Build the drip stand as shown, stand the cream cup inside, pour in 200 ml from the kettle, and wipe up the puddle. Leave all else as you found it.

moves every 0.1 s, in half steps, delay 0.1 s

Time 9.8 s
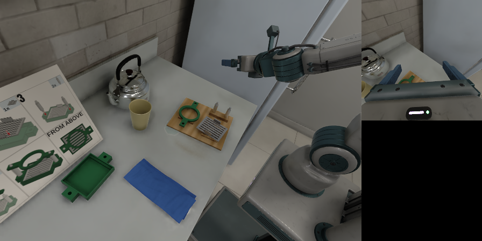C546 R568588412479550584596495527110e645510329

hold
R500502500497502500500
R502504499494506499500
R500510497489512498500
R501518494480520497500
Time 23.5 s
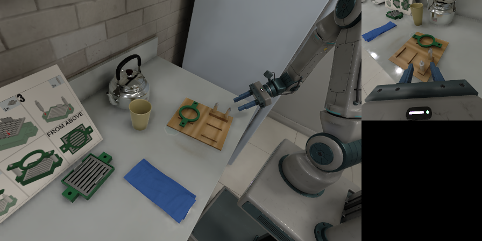C546 R585638410419557484480500598044e619525387

hold
hold
hold
R494508499
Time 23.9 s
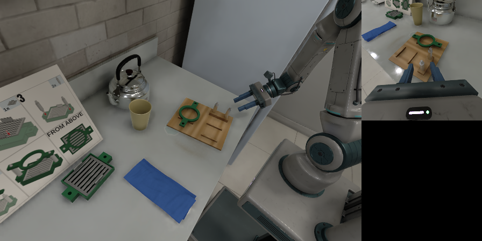C546 R585638410419557484480500598044e619525387

R486518498
R477536494
R468550493
R467550491
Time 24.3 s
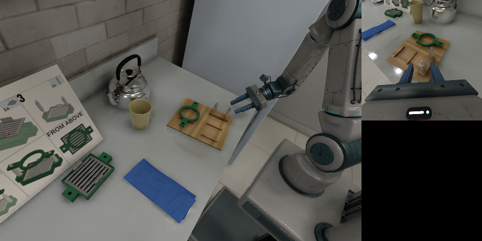C546 R581644409419557484480500598044e617527390

R471542494
R479530495
R485522496
R492512499
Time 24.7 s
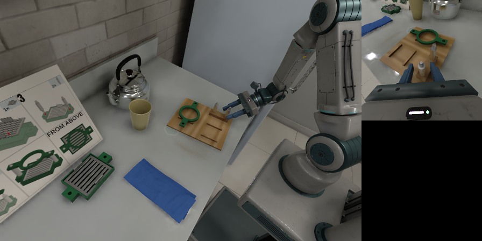C546 R576652408419557484480500598044e612534397

hold
hold
R500498500500500500460
R500500500500500500460
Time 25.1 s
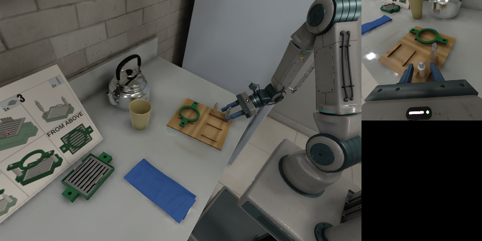C546 R575653408419557484480500598043e611535398

R500500500500500500471
hold
hold
hold
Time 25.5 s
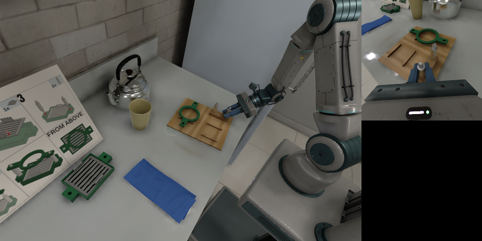C546 R575653408419557484480500598016e611535398

hold
hold
R500488500
R499474498
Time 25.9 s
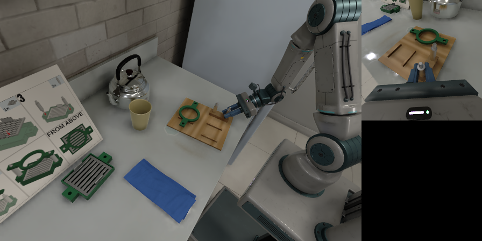C546 R575653408419557484480500598016e611535398

R493458493500498500500
R482450488498496501500
R459460473498494501500
R436478457500490500500
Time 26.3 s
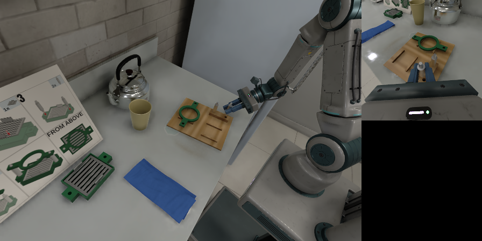C546 R572644406420557482478501598016e613529390

R418490445500488500500
R409494440500486500500
R406494436500486500500
R405494435501486502500
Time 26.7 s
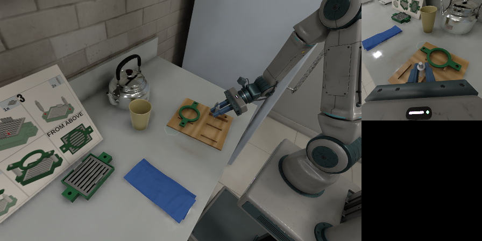C546 R555642394422557474469501595016e607526383

R408496435501486502500
R408498435500486500500
R406498436500486500500
R406498436500486500500
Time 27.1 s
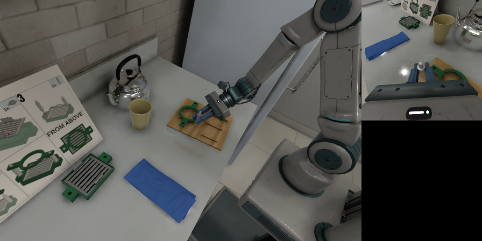C546 R535641381425557466459500591016e599525377

R407498438500486500500e454512473
R409500437500486500500
R408500435498486501500
R408498435500486503500
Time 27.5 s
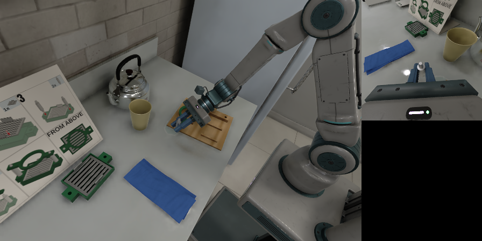C546 R516641367429557459450501586016e590528372

R409500437501486502500
R409500437500486500500
R409500437500486500500
R409502437500486500500
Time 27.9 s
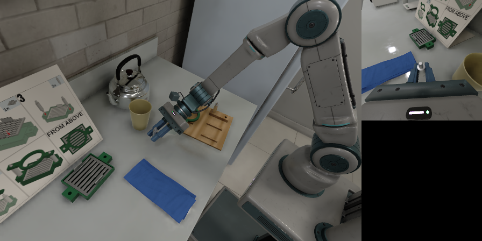C546 R498641355433557452442501581016e580533368

R409504437500486500500
R407506438500486500500
R409506437501486502500
R409508437501488502500e444550466
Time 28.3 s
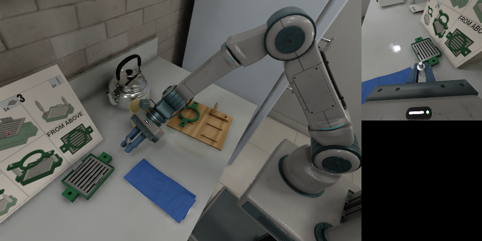C546 R476642341440557444432501574016e569541365

R410510438500488500500e444556461
R412512437500486500500e444562461
R419512444501488502500
R429510452501490502500
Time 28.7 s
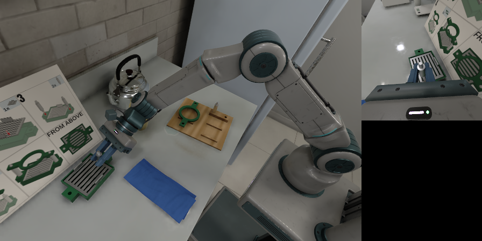C546 R457644327446557439425501567016e557553357

R450506467500492500500
R469504480
R487500492498498501500
hold
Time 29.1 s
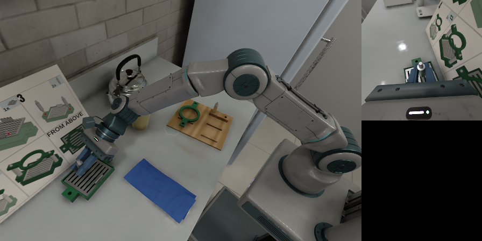C546 R447646321449557436422501563016e550563352

hold
hold
hold
hold
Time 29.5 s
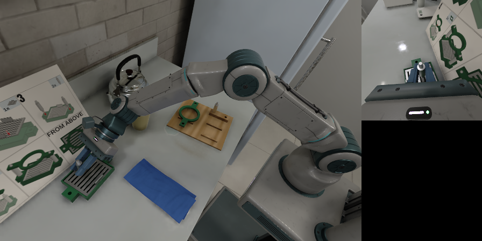C546 R447646321449557436422501563016e550563352

hold
hold
R496498491
R491498477
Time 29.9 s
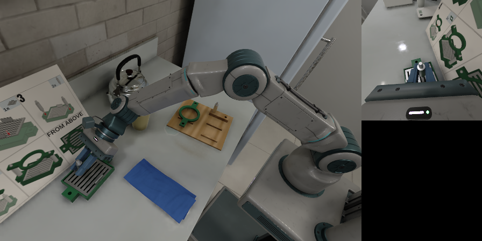C546 R447646321449557436422501563016e550563352

R484500453
R479500439
R481502442
R486506459
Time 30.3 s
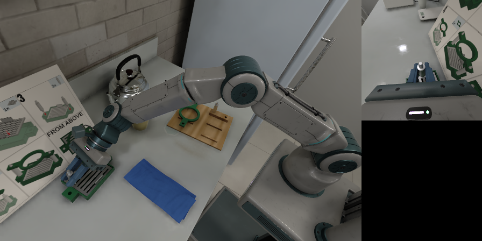C546 R444646311449557436422501563016e548565347

R492512479
R498516490
R500518497
R500520500
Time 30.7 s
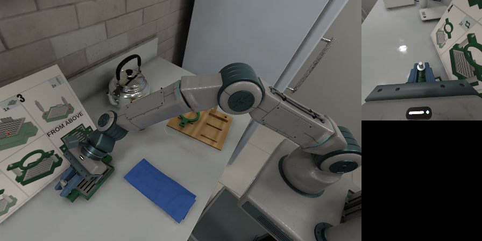C546 R442649306449557436422501563016e546568344

R500522503
R501524502
R501528502
R501530502
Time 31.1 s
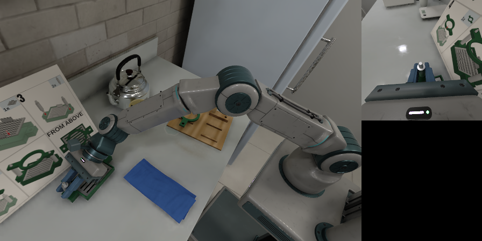C546 R442652306448556435422501563016e545571345

R501524502502500499500
hold
hold
R501512502
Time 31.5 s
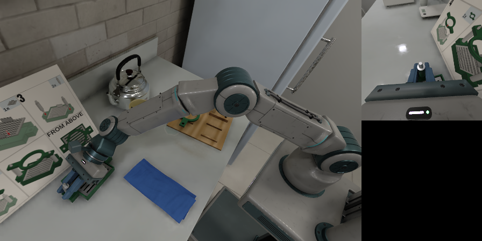C546 R442653306448556435422501563016e545572345

R501508502
R501504502
R501500502502500499525
hold
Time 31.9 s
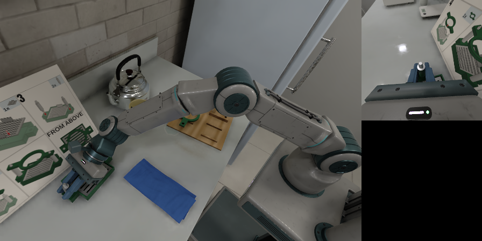C546 R442653306448556436422500563016e545572345

R500498500
hold
R500498500
R506492508
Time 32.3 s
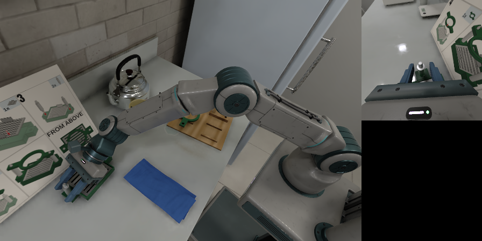C546 R442653307449557436422500563041e545572345

R514482517
R526468530
R539458546500502500504e529442521
R557458560500508500500e541426530
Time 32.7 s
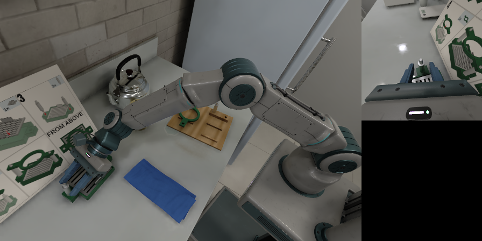C546 R446648311448557436422500563041e547567347

R570462565500512500500e551420538
R577466568500512500500e555424540
R580472568499514498500e557430536
R582474567499514498500
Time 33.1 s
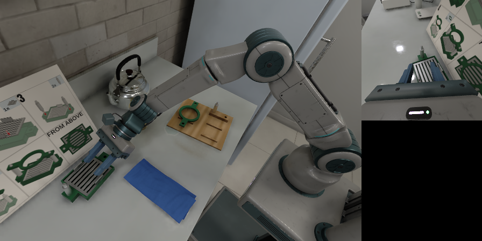C546 R459641323444557440427500568045e558551355

R581474570500514500500
R581474570500514500500
R580474568500514500500
R580476568500514500500
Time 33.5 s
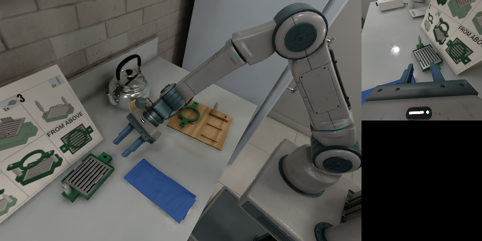C546 R478635339437557447436500577045e571538361

R581480570499516498500
R584484571499516498500
R584486571500514500500
R584488571500514500500
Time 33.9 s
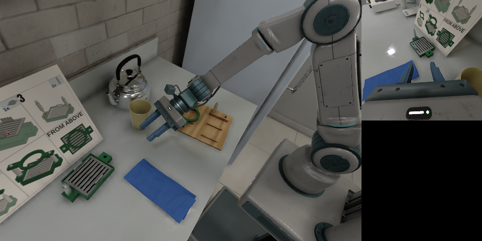C546 R496631353431557455445500584045e584528364

R582490572500516500500
R582492572502516499500
R584494571502514499500
R584498571499514498500
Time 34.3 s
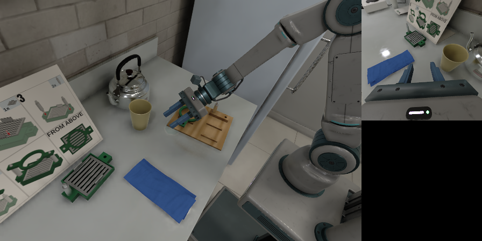C546 R514629368426557463455500589045e595522365

R584502571499516498500
R584500571500516500500
R584500571500514500500
R585500572500514500500
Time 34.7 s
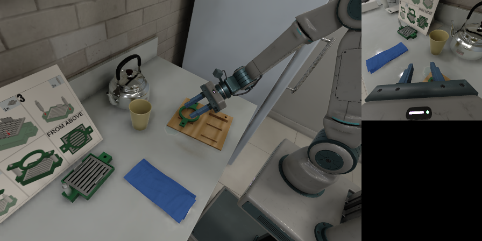C546 R532629383423557472465500594045e604519368

R585502572500516500500
R584502571500516500500
R584502571499516498500e521502517
R584510571499514498500
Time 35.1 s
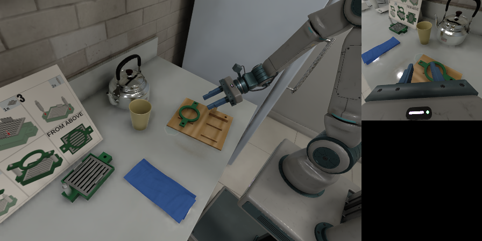C546 R550629398420556481477500597045e611519371

R582520567500514500500
R573532561502514499500
R559536549502510499500
R540530533500506500500
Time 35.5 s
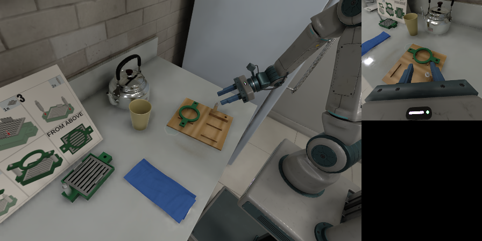C546 R566634412418557489487500599045e614521379

R524520520500504500500
R511510509
hold
R500500500
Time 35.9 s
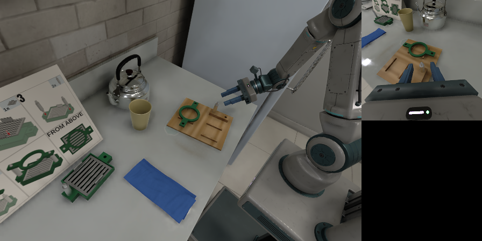C546 R570638415418557491489500599045e614525385

hold
hold
R494508499
R489520498
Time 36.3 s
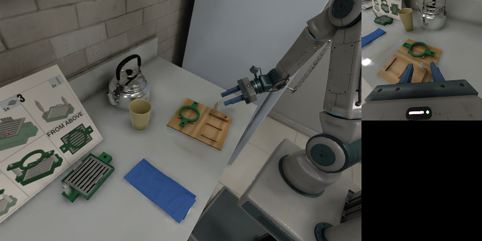C546 R570638415418557491489500599045e614525385

R479538498
R473550497
R472552495
R475544496
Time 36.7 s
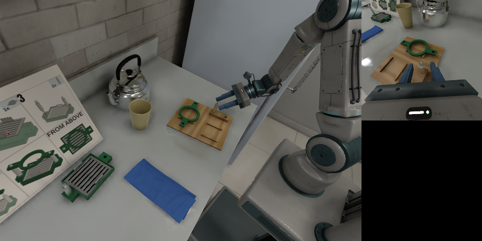C546 R566646415418557491489500599045e611529390

R479532498
R484522499
R493512500
hold
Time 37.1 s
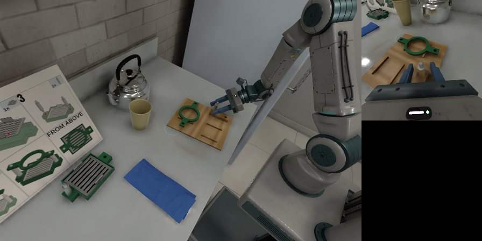C546 R562652414418557491489500599045e606535395

hold
R500498500500500500460
R500498500500500500460
R500500500500500500473
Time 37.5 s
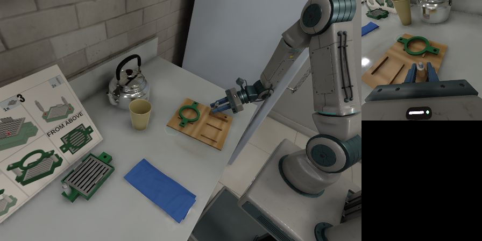C546 R561652415418557491489500599016e606535396

hold
hold
hold
hold
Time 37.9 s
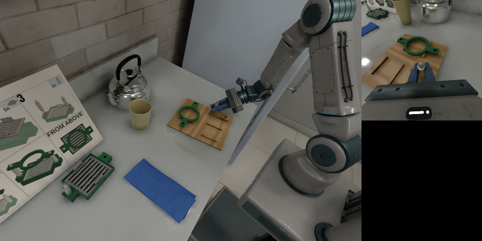C546 R561652415418557491489500599016e606535396

hold
hold
hold
R502490499
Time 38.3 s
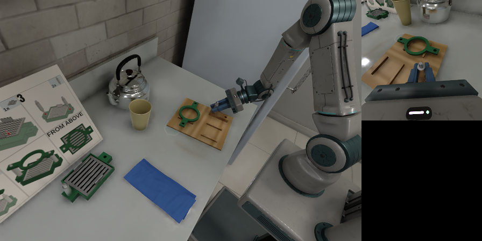C546 R561652415418556491489500599016e606535396

R499476498
R494460495
R484452487
R465460471500496500500
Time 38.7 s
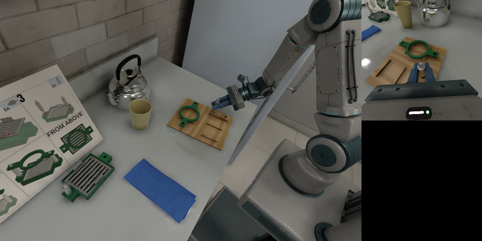C546 R561647414418557491489500599016e607532392

R446474455500494500500
R428486443500492500500
R418492435500490500500
R415496431500490500500
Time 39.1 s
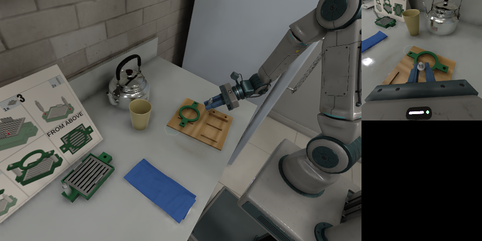C546 R551642406419557488485500599016e606526383

R415496431500490500500
R417496431498490501500
R416498432500490503500
R416500432501490502500
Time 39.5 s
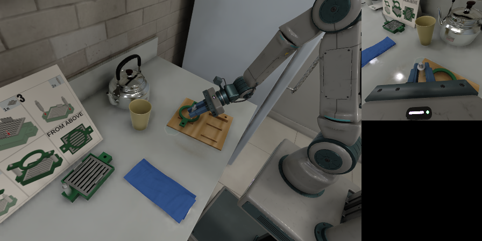C546 R531641389420557481477501597016e598526377

R416500429500490500500
R416498429500490500500
R417498431500490500500
R416500432500490500500
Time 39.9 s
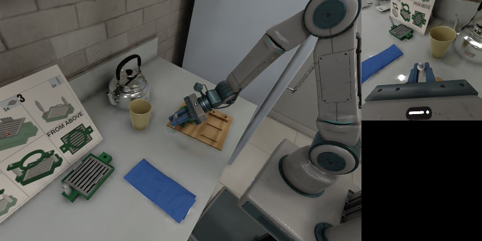C546 R513641375422557475470500595016e590528372

R416504432500490500500
R417506431500490500500
R418508433500490500500
R418510433501492502500
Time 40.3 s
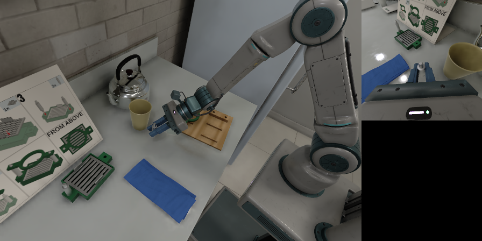C546 R497642362424557469463500593016e581531368

R418514433501492502500
R427514439500492500500e454532476
R439512448500492500500
R457508464500494500500
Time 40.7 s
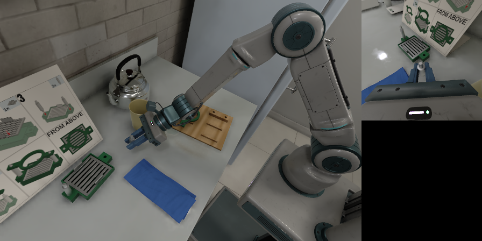C546 R478645347426557464457500590016e571538363

R473504480
R490502492
hold
R500500500
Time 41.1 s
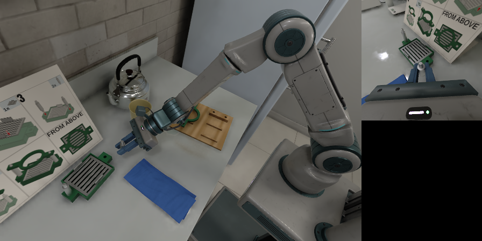C546 R473646343427557463455500589016e567541362

hold
R498500501
R490498500
R476498497
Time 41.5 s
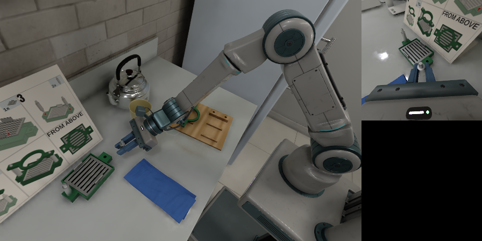C546 R473646343427557463455500589016e567542362

R452500495
R437502490
R440504491
R458506495
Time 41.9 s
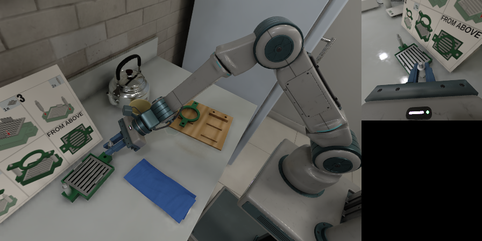C546 R462646341427557463455500589016e563546362

R477510499
R490514497
R499520498
R500520500
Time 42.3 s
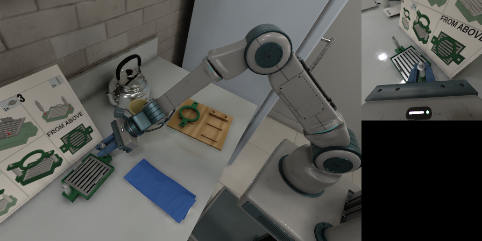C546 R458649341427557463455500589016e560551362

R501522502
R501526502
R500532500
R501532502
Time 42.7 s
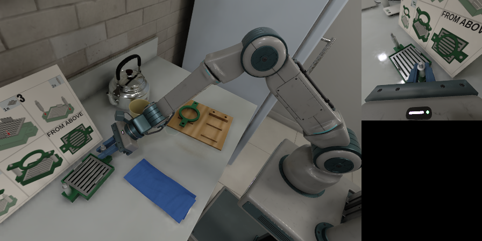C546 R458651341426556463455500589016e558553362

R501526502
R501520502
hold
hold
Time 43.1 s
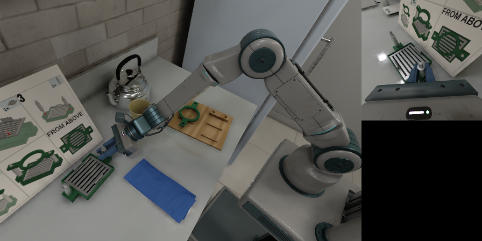C546 R458653341426556462455500589016e558554362

R501516502
R501510502
R501506502
R501502502500500497524
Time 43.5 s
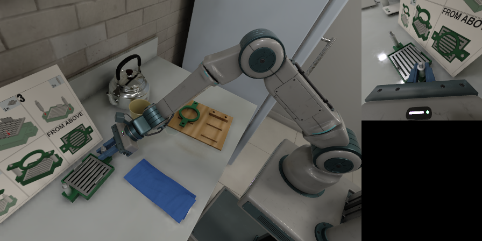C546 R458653341426556463455500589016e558554362

R501500502
hold
hold
R501498502
